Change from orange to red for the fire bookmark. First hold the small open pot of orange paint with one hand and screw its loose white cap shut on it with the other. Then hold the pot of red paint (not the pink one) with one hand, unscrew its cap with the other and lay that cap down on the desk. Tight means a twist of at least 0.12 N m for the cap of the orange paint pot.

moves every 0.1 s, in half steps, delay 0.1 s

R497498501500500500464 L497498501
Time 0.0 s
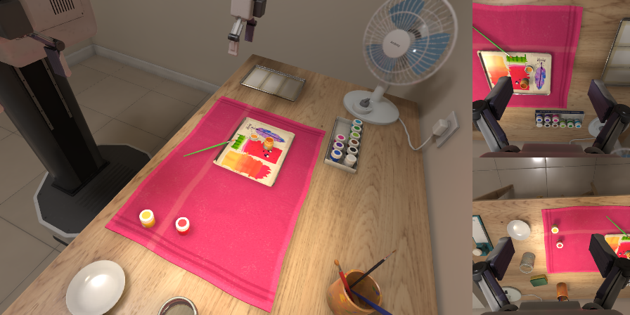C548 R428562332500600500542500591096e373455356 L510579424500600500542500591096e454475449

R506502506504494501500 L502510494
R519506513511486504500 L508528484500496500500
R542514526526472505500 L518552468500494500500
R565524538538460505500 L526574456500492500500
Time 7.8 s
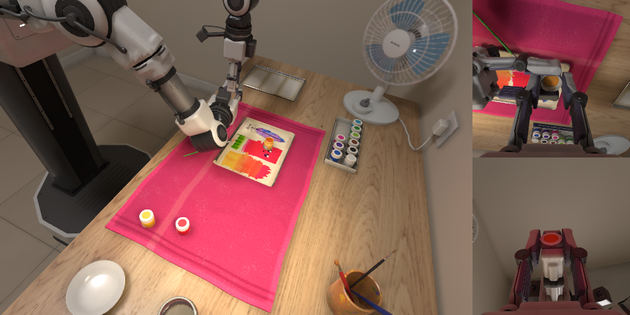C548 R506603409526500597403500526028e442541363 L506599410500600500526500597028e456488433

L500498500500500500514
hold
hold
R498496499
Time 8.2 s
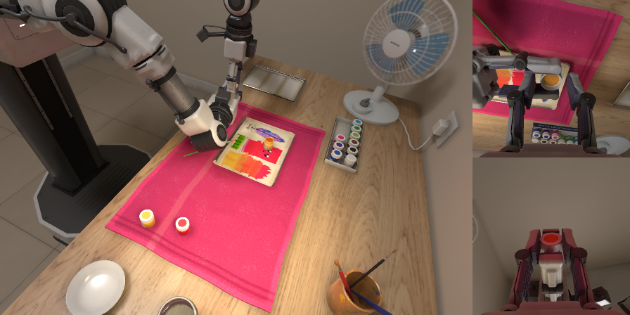C548 R506603409526500597403500526028e442541363 L507599410500600500526500597042e456488433

L496486501
L497466501
R497498501503500510500 L498450499
R496498501508500531500 L498446499
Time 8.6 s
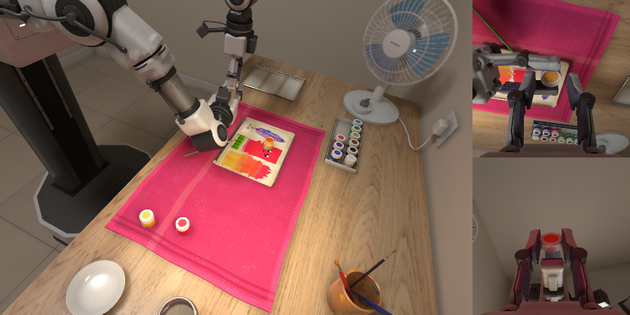C548 R507602409526500597403497526028e442541363 L507594410500600500526500597042e454485435

R496498501515500559500 L496458501
R498498499522500585500
R498498499527500601500 L497494501
R498500499529500608500
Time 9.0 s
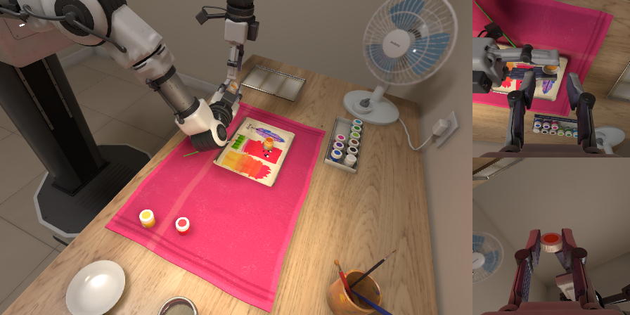C548 R506602409526500597418446522028e442541363 L506589410500600500526500597042e452482436

R498498499530500611500
R497498501530500611500
R497498501529500608500
R497498501528500610500
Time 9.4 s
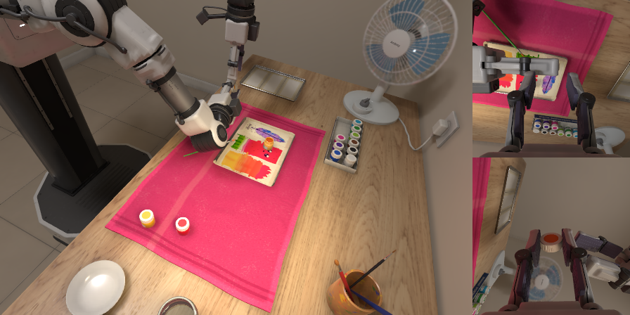C548 R506602409526500597479402505028e442542363 L507589410500600500526500597042e452482436

R498498499528500610500
R496498499531500609500
R496498501531500609500
R497498501529500608500
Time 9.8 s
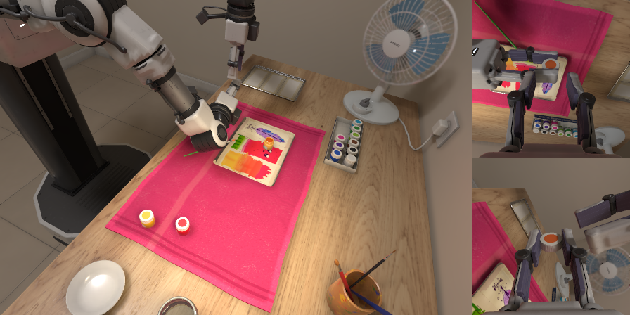C548 R506603409526500597552416486028e442542363 L507589410500600500526500597042e452482436

R497498501528500610500
R498498499529500608500
R498498499526500599500
R498498499521500578500
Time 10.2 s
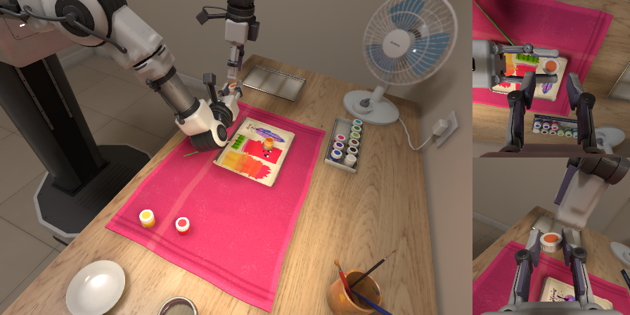C548 R507603409526500597594476475028e442542363 L507589410500600500526500597042e452482436

R496496501513500552500
R496496501508500524500
hold
R497500501500500500500
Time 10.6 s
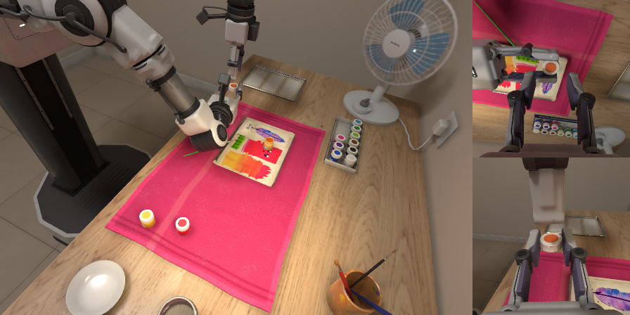C548 R506602409525500597597500475028e442542363 L506589410500600500526500597042e452482436

hold
L498500499
L496514499
L496528499
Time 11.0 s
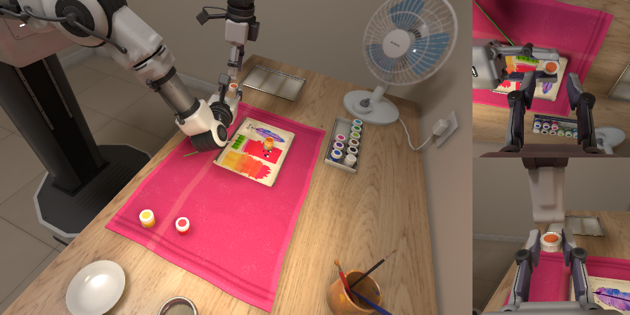C548 R506602409526500597597500474028e442542363 L507590410500600500526500597042e453483435

L496538499
R498498499 L498540499
L498536499
L497526501
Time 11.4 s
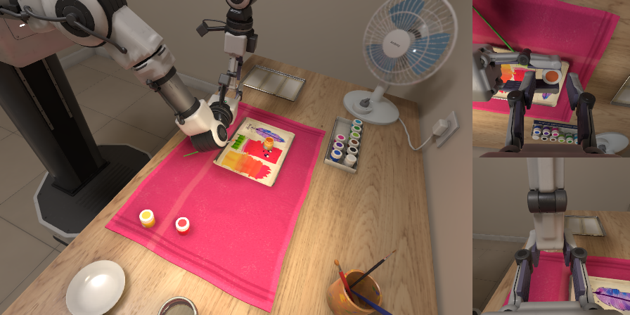C548 R507603409526500597597500474028e442542363 L507598410500600500526500597042e456487434

L497512501
hold
hold
L498498499501500498460
L498498499501500498460
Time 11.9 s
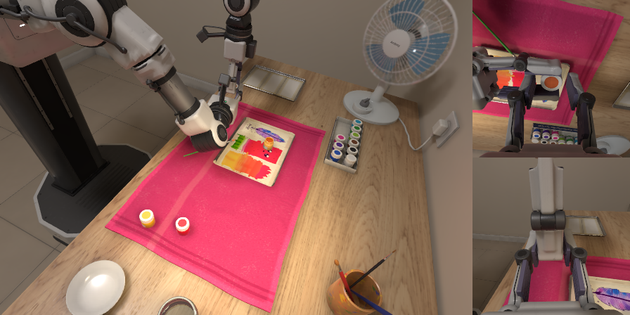C548 R506602409526500597597500474028e442542363 L506600410500600500526500597042e456488433

L496498499500500500460
L496498499500500500471
R497498501500500500532
hold
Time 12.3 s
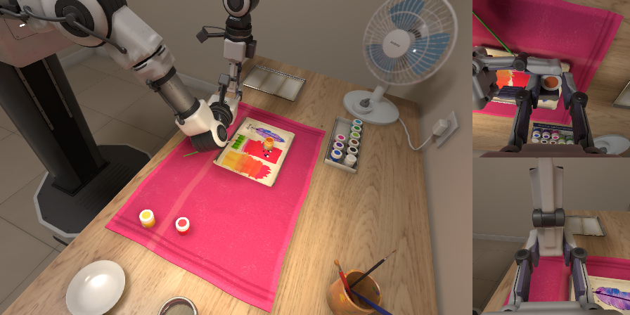C548 R506603409525500597597500475028e442542363 L506600410500600500526500597028e456488433

hold
L497498501
L497494501
L498478499
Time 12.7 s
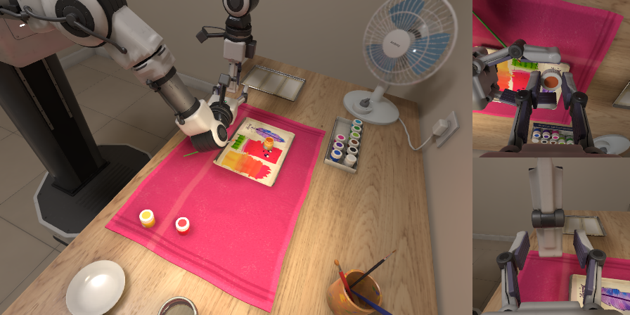C548 R506603409525500597597500475060e442542363 L506599410500600500526500597028e456488433

R497496497 L501460496
R493496485 L518454485500496500500
R487498465 L537462473500492500500
R484500445 L558494457500486500500
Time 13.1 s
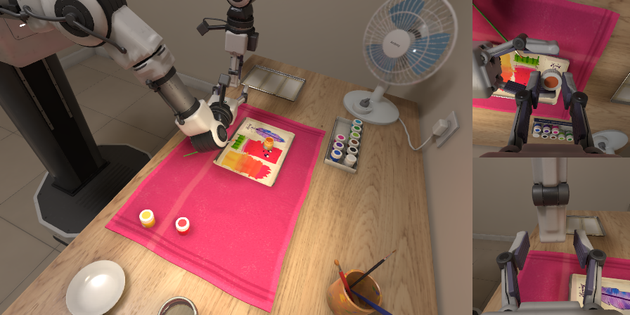C548 R506602407525500597597500475060e442541361 L509592408500600500524500597028e456486434

R479500429 L572526447498482499500
R476498419 L572556447498480499500
R475498416 L564570453499480497500
R476498419 L544584467499480497500
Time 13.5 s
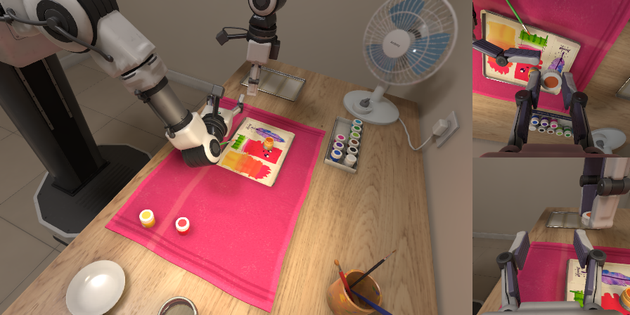C548 R502603393526500597597500474060e440540351 L523599398499600500512500599028e467503431

R478496426 L521594482499480497500
R481496442 L501604498499480497500
R485498460 L488604509499480497500
R492500480 L486594510498484499500
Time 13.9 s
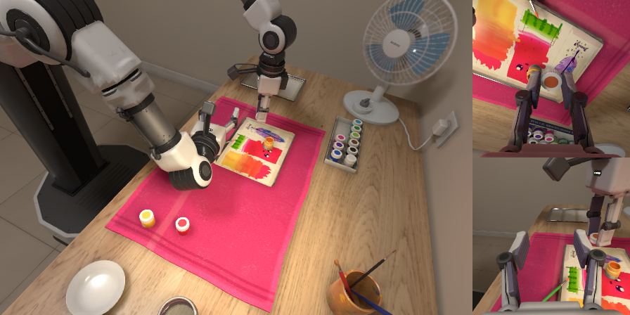C548 R498602379526500597597500474060e438540342 L527618395500600500499500600028e473518429

L492578505498488499500
R497498501 L497556503
L497536501
L497516501
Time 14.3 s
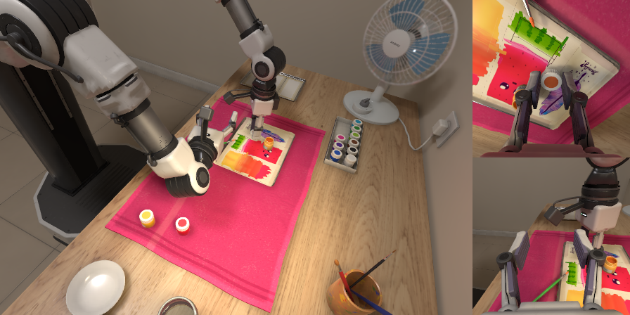C548 R498603377526500597597500474060e438540341 L526632396500600500491500600028e475526429

hold
hold
L497500501
hold
hold
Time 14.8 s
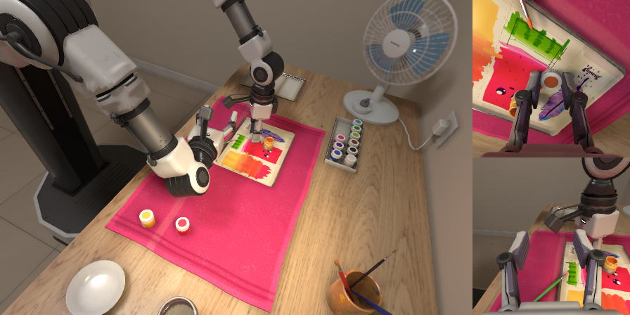C548 R498602378525500597597500475060e438540341 L526634396500600500492500600028e475527429

L497500501500498500500
R499498504
hold
hold
hold
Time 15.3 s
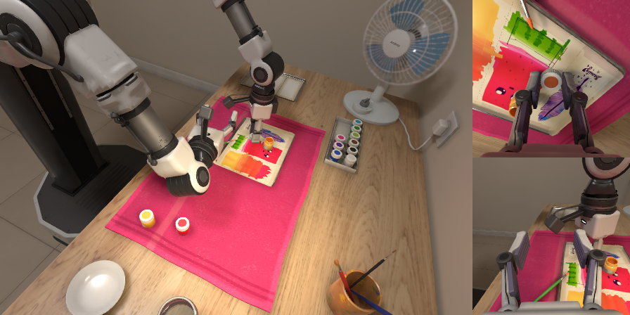C548 R498602378525500597597500475060e438540342 L526634396500600500491500600028e475527429

L497500501500500500520
hold
L497498501
hold
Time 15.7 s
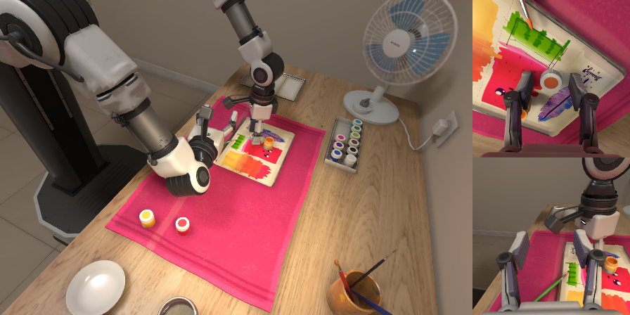C548 R498603378525500597597500475060e438540342 L526634396500600500491500600048e475527429

L497494501
L497480501
L500460500500498500500
L506440494500482500500
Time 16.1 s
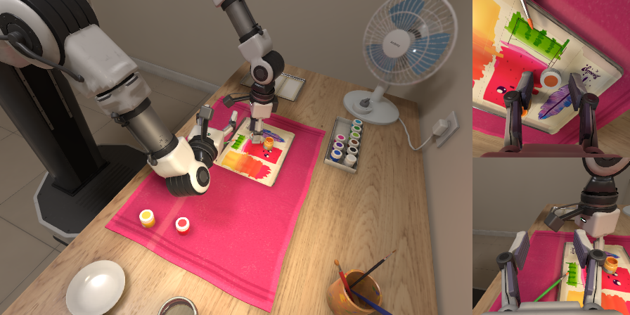C548 R498602378525500597597500475060e438540342 L526630396500600500490500600048e474524429

L514432486500462500500
L529444468500452500500
L542464456500450500500
L540484459500450500500
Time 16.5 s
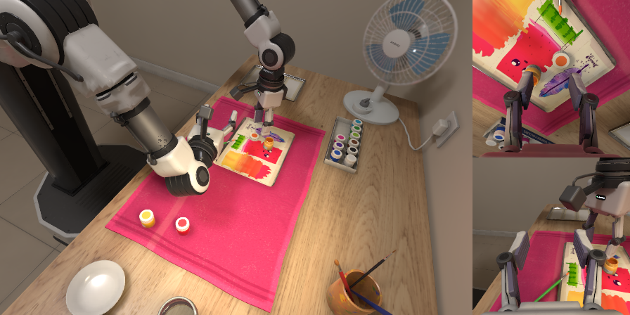C548 R498602378525500597597500475060e438540342 L532620390500600500462500593048e474525428

L530494470500452500500
L516498486498468499500
L503498497
hold
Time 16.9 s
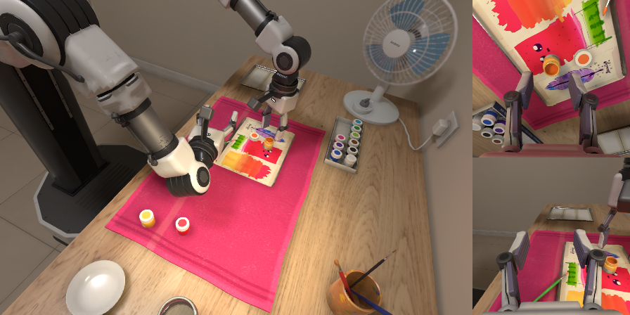C548 R498602378525500597597500475060e438540342 L536619386500600500442500581048e476533428

hold
hold
hold
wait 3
L495510502
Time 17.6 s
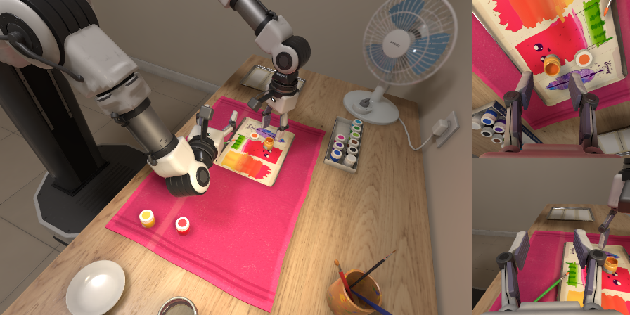C548 R498602378525500597597500475060e438540342 L536619386500600500442500582048e476533428

L495524502
L496534505
L496534505
L497528503
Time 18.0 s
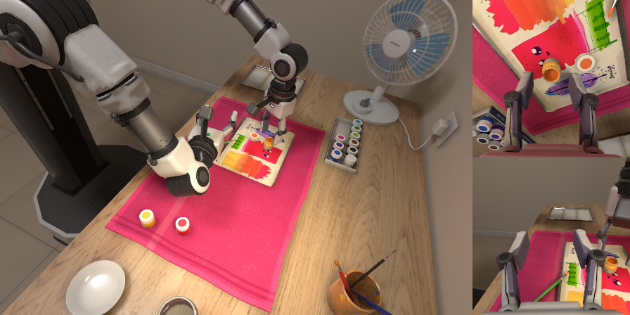C548 R498603378525500597597500475060e438540342 L536625386500600500442500582048e476538428

L495520502
L497508503
L497502503
hold
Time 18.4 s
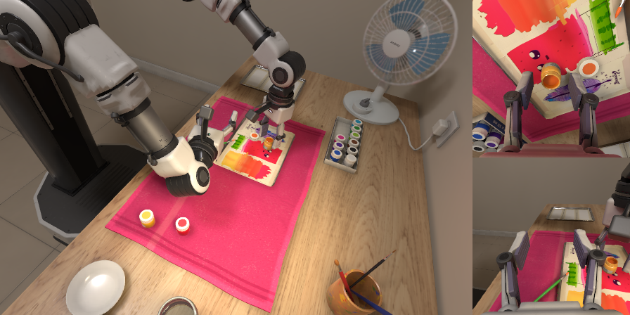C548 R498602378525500597597500475060e438540342 L536628386500600500442500582048e476540428

L495498502500500500460
L495498502500500500460
L495498502500500500460
L497498503500500500465
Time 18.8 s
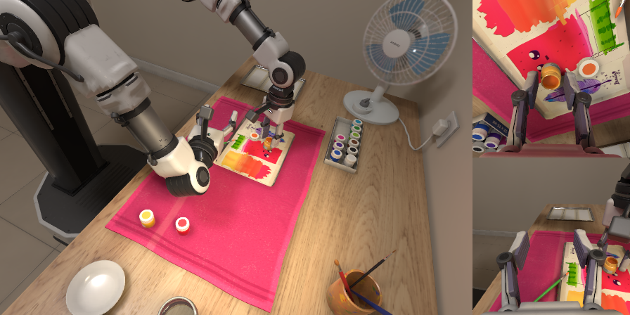C548 R498602378525500597597500475060e438540342 L536628386500600500442500582024e476540428

hold
hold
hold
hold
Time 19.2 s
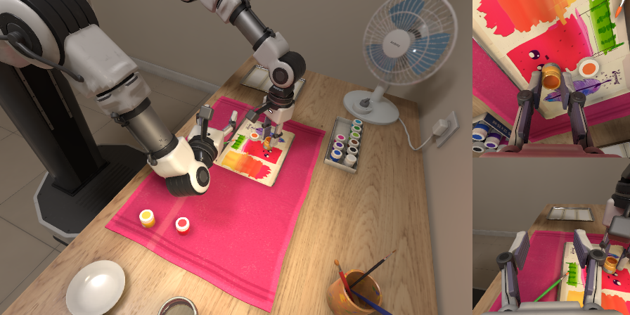C548 R498602378525500597597500475060e438540342 L536628386500600500442500582024e476541428

L495478502
L495458502
L489432507500492500500
R497498503 L483416513500482500500
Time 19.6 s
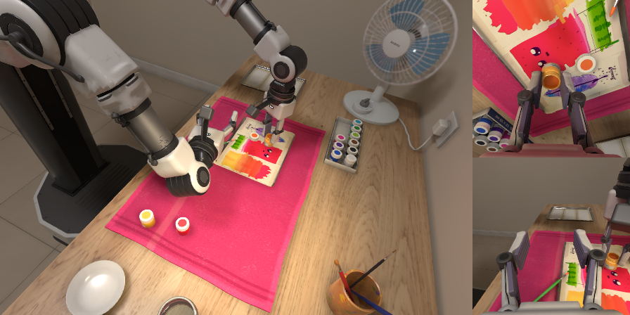C548 R498603378525500597597500475060e438540342 L535621387500600500441500581024e476533428

R500498517 L468404524500470500500
R506498536 L455402537500460500500
R513496558 L443402545501454503500
R516496572 L437406550501454503500
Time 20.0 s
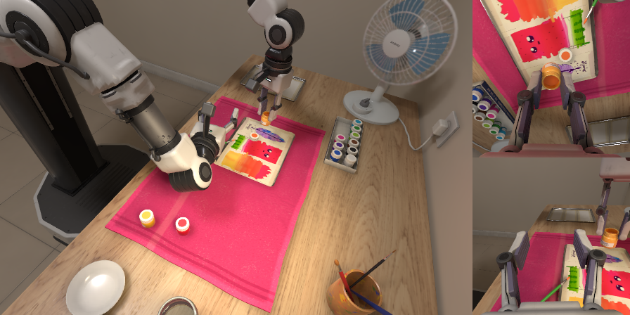C548 R500602384525500597597500475060e439540346 L528603393501600499423501564024e469508430

R519498581 L434412553501454503500
R520498586 L433420555501454503500
R519498581 L431440556501454503500
R518498574 L429468555501456503500
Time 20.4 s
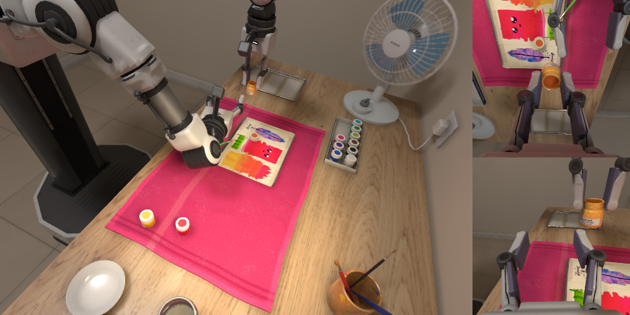C548 R504602400525500597597500475060e441541357 L515588403501600499407501536024e457488434

R513500558 L441504545501464503500
R508500541 L459530532501472503500
R503498520 L479540516
L492536504500494500500
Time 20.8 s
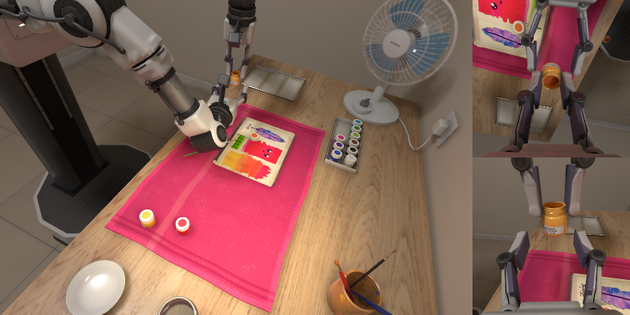C548 R506603409525500597597500475060e442542363 L507591410500600500402500518024e453484435

L496520501
L496506501
hold
R497498501
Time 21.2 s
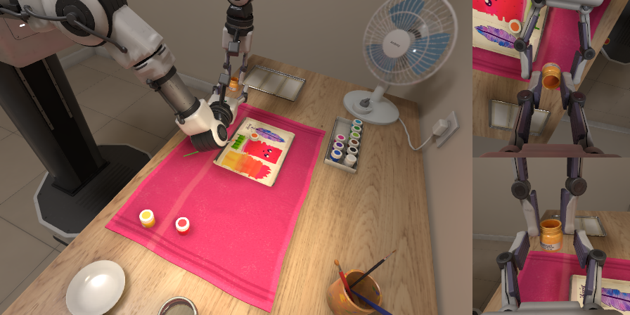C548 R506602409525500597597500475060e442541364 L506594410500600500401500517024e454485434

hold
hold
L498498499
R496498499 L499498497
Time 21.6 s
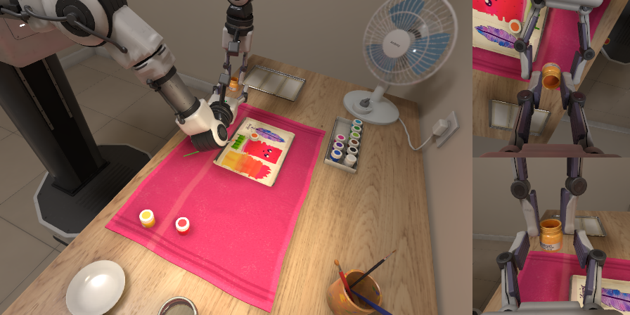C548 R507602409525500597597500475060e442542364 L507594410500600500401500517024e454485434

hold
hold
R498498499
hold
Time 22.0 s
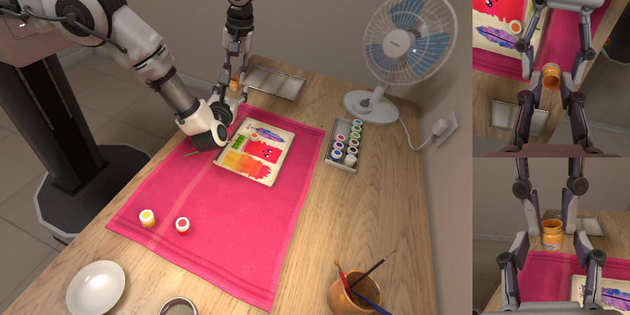C548 R506602409525500597597500475060e442542363 L507594410500600500401500517024e454485434

hold
R498498499500500500460
R498498499500500500460
R496498501500500500460
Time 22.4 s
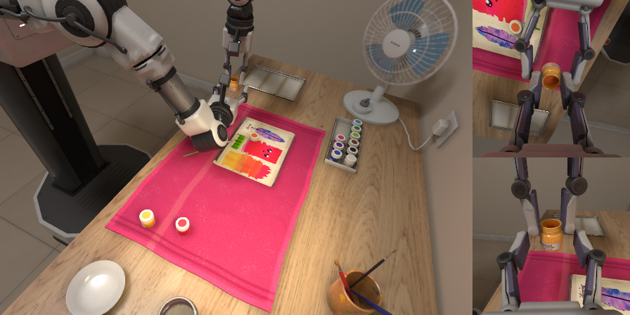C548 R507603409525500597597500475045e442542363 L507594410500600500401500517024e454485434

R496498501500500500460
R496496501500500500490
R497498501500500500490
R497498501500500500490 L498498499501500498524
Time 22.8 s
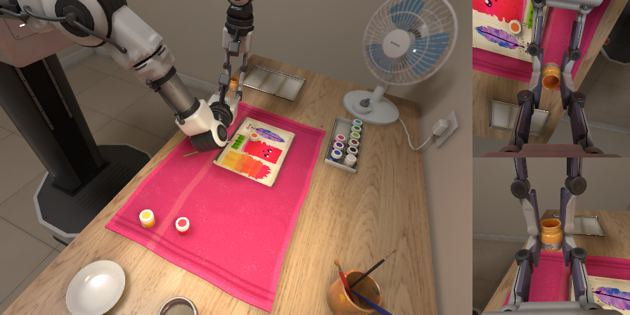C548 R507602409526500597597500474027e442541363 L507594410500600500401500517024e454485434

hold
L498498499
hold
hold
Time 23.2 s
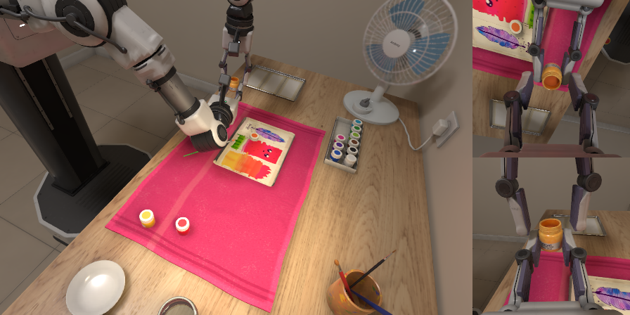C548 R507603409526500597597500474027e442541363 L507594410500600500401500517048e454485434

hold
L501488498
L506472496
R495498492 L523470483
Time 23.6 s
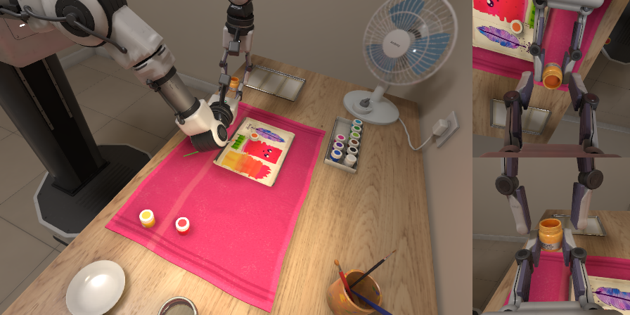C548 R507603409526500597597500474027e442541363 L507592409500600500401500517048e454484434

R490498475 L547486464500502500500
R487498455 L567518450500504500500
R483498436 L575550444500506500500
R477498423 L567576450498506499500
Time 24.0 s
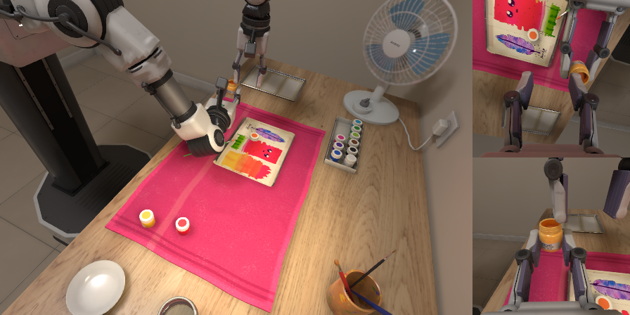C548 R504603401526500597597500474027e441540358 L520594401500600500402500519048e462495433

R474498418 L553592460498506499500
R472498418 L532600476499506497500
R475496423 L510604491499508497500
R480496433 L493594502
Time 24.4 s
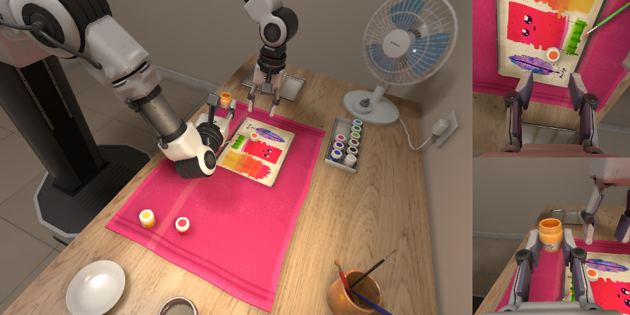C548 R500603385526500597597500474027e439539347 L527614395499600500403499524048e472514430

R484498450 L487572506499504497500
R489498471 L489542507499504497500
hold
R496498499
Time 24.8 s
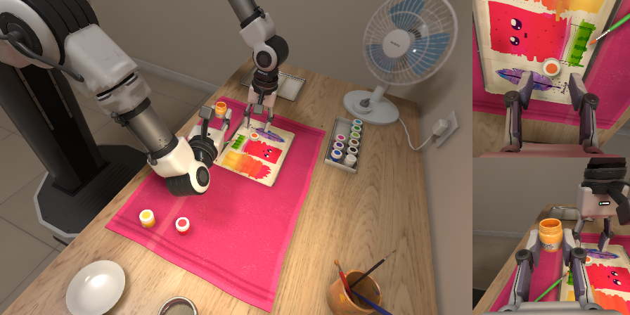C548 R498602378526500597597500474027e438540341 L526624396500600500404500526048e473520429

L497498501
hold
hold
hold
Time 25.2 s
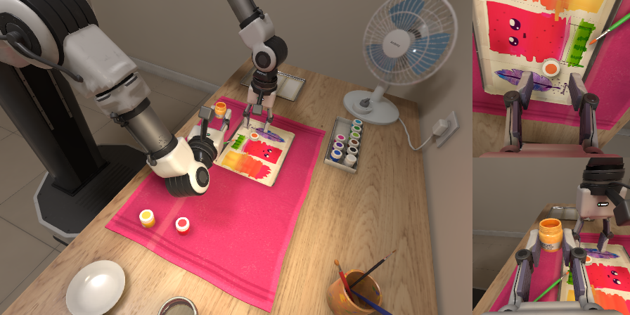C548 R498603378526500597597500474027e438540341 L526624396500600500404500526048e473520429

hold
L497512501
L499526502
L499536502
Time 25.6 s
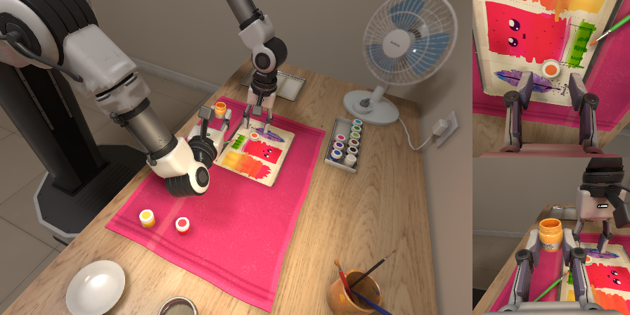C548 R498602378526500597597500474027e438540341 L526627396500600500404500526048e474522429

L499538502
L497532503
L497522501
L497510501
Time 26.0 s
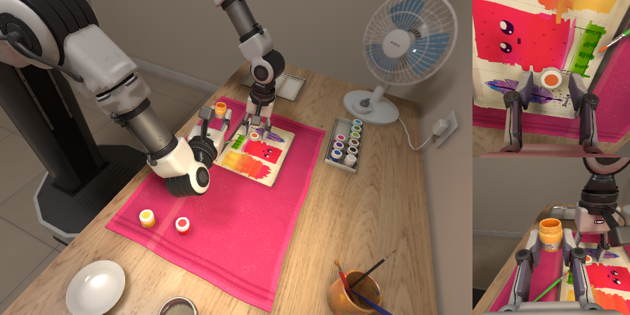C548 R498603378526500597597500474027e438540341 L526633396500600500404500526048e475527429

hold
hold
L497498501500500500460
L497498501500500500460
